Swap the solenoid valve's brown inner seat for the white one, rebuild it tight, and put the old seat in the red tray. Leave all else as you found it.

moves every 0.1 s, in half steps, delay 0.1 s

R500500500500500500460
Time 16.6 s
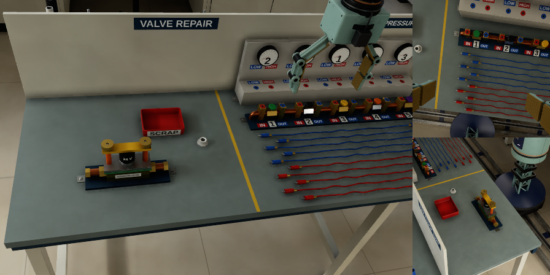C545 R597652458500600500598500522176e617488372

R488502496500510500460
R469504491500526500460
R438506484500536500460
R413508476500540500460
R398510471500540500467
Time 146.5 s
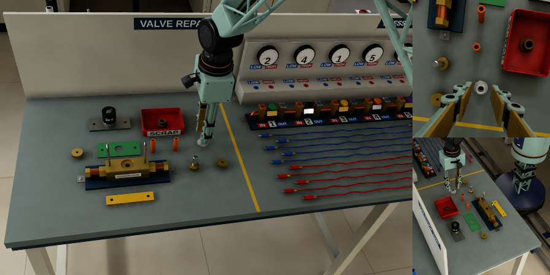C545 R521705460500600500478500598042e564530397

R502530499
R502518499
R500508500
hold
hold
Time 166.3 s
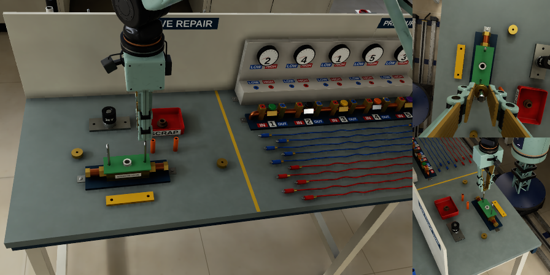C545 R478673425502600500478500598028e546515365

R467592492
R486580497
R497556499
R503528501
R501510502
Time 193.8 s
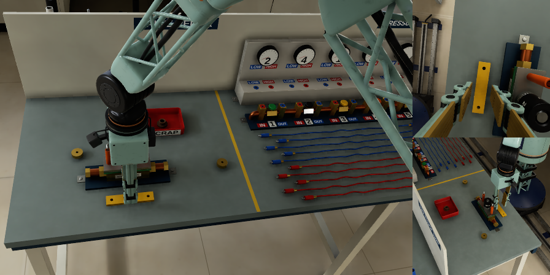C545 R473705402500600500479500598042e531526361

R500522500
R500528500
R500524500
R500516500
R500512500
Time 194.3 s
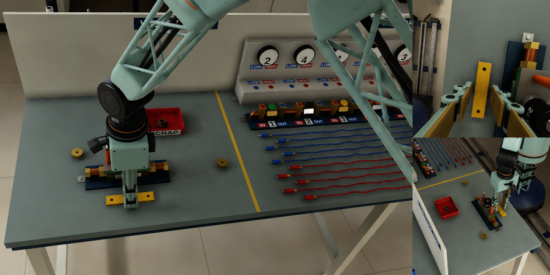C545 R473711402500600500479500598042e530529363

hold
hold
hold
R500500500500500500460
R500500500500500500460
R500500500500500500460
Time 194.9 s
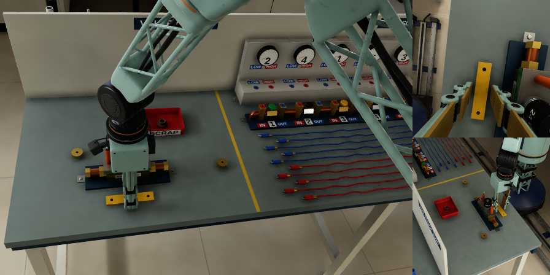C545 R473712402500600500479500598042e529530363

R500500500500500500461
hold
hold
R500498500
R500480500
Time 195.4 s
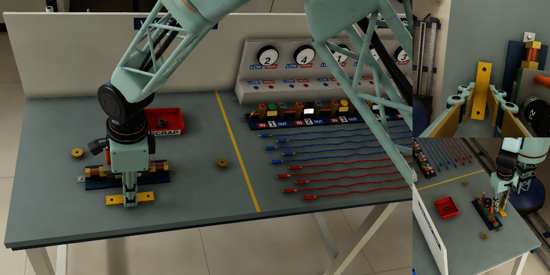C545 R473711402500600500479500598027e529530363

R499454503
R499422510
R495402519
R493394530
R488396542
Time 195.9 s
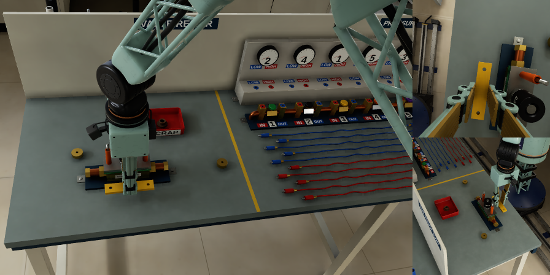C545 R473697404499600501478499598027e535522360

R486408558
R484420566
R483452564
R486480553
R489500532
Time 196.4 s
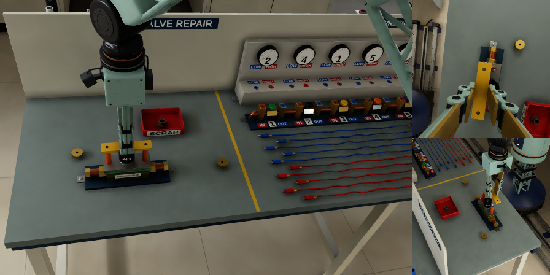C545 R470675418500600499479501598027e542517362

hold
hold
hold
R503506501
R503512505
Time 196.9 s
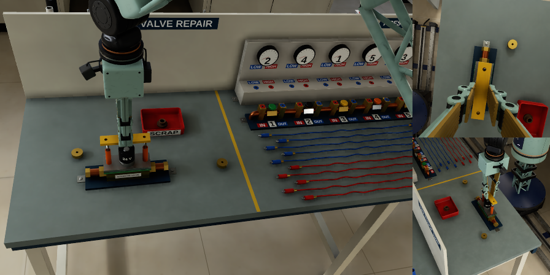C545 R468675422500600500479500598027e542518364

R502516503
R501516502
R500518500
R500520500
R500520500
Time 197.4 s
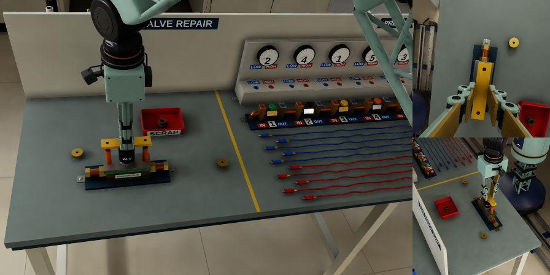C545 R469679422500600500479500598027e540520365

R500518500
R500514500
R500512500
hold
hold
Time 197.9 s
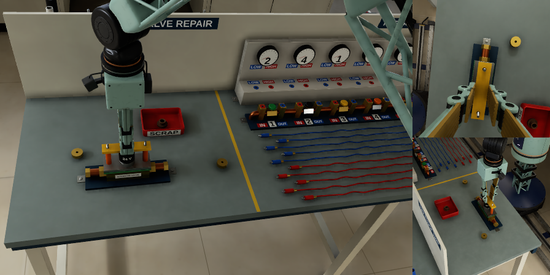C545 R469684422500600500479500598027e539522366

R500502500500500500515
hold
hold
R500502500
hold
hold
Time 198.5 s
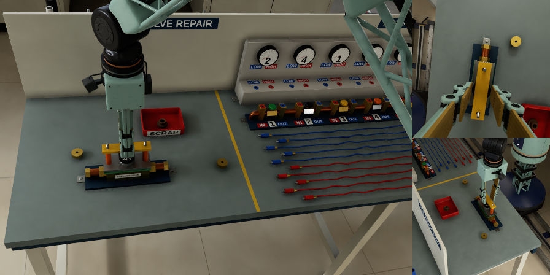C545 R469684422500600500479500598042e539522366

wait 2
R500476500500492500500
R503450501500484500504
R514418503500480500500
R530412507500480500500
R559438513500480500500
